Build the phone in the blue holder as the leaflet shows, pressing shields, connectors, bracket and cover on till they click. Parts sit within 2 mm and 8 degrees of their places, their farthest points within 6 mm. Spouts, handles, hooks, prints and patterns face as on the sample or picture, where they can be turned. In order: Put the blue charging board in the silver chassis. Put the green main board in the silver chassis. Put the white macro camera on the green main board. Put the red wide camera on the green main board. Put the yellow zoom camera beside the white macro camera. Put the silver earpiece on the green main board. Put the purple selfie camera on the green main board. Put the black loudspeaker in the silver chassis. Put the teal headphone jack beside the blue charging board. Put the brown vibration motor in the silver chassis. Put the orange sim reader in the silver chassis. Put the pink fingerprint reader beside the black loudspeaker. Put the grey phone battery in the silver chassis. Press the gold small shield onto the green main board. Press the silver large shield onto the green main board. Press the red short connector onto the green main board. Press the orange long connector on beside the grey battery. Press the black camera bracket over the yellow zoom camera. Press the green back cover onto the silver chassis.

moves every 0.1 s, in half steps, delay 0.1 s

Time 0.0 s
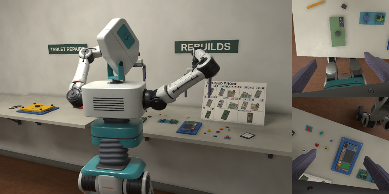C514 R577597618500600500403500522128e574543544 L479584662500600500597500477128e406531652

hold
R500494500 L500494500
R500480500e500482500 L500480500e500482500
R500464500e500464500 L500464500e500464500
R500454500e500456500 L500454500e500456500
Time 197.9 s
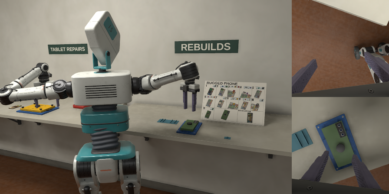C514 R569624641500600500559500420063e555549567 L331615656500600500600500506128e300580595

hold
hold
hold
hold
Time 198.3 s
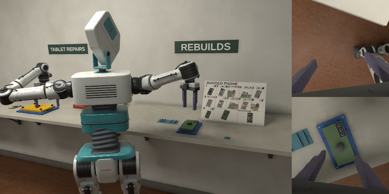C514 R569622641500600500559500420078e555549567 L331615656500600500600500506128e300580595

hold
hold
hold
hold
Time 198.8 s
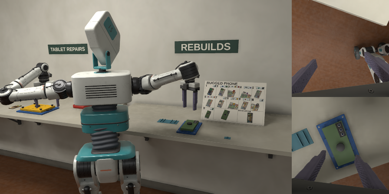C514 R569622641500600500559500420078e555549567 L331615656500600500600500506128e300580595

done
